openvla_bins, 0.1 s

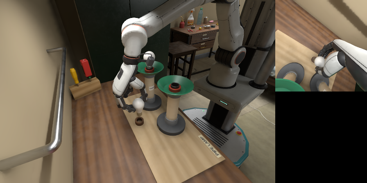R 1 52 628, 45 62 64, -82 57 3, 46, tips 22 34 176, 34 101 178, 9 101 178, -14 58 83, -30 58 75. Base. Camera 555, -6 -80 -59

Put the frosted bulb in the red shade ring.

130 117 122 127 110 114 58 128 128 128 128 128 128 128 128 128 128 128 127 128 128 128 128 128 128
